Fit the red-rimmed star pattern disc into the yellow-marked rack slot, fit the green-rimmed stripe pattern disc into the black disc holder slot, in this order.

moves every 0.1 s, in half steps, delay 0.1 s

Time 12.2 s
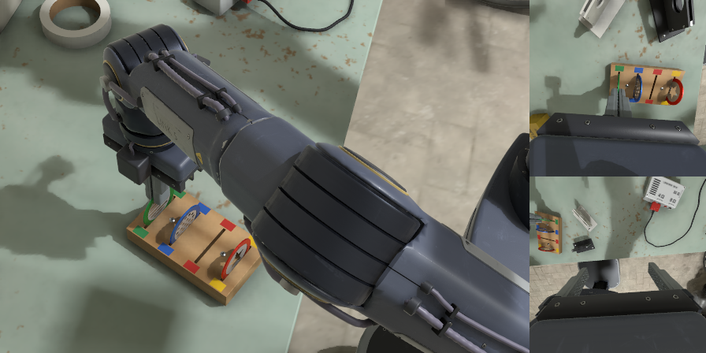C556 R530654442500600500527500596110e608588440 L484704385500600500582500442002e524616323

L510430503500488500500
L520432508500482500500
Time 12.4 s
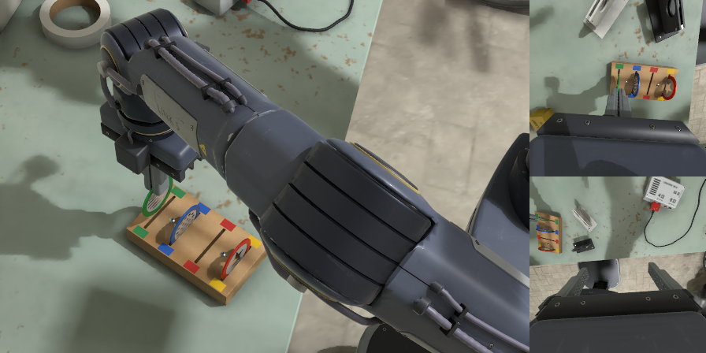C556 R530654442500600500527500596110e608588440 L484695385500600500584500446002e526613323

L542454519500476500500
L564478529500472500500
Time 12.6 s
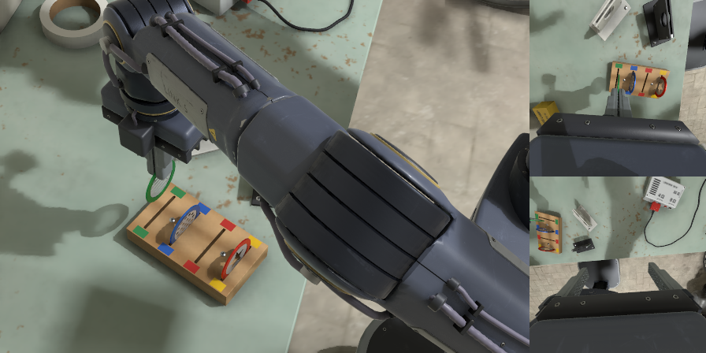C556 R530654442500600500527500596110e608588440 L488690387500600500588500453002e529610323

L577494537500468500500
L582498538500466500500
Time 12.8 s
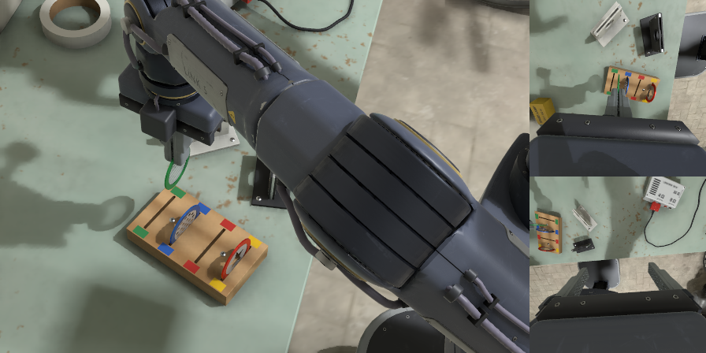C556 R530654442500600500527500596110e608588440 L496689391500600500593500463002e532607325

L586500540500466500500
L588498540500466500500
